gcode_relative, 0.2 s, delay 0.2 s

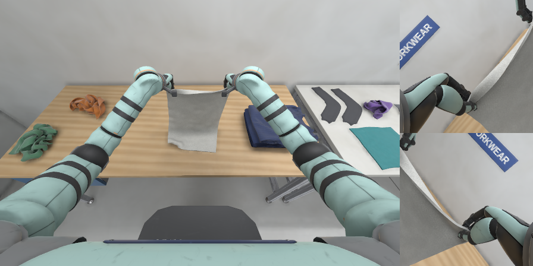R 629 -124 1109, 30 5 -95, 94 17 30, 0, tips 14 37 104, 18 50 104, 2 45 106. L 628 129 1110, 30 -6 -95, -94 16 -30, 2, tips 13 -28 105, 19 -42 105, 3 -44 107. Base. Head 0 53. Camera 74 0 1528, 60 0 -80, 0 -100 0

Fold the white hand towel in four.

T1 G91 G1 X16.2 Y-0.2 Z-18.5 A-0.1 B0.3 C0.0 S0.6
T2 G91 G1 X16.2 Y0.6 Z-18.6 A-0.1 B0.6 C0.0 S0.0
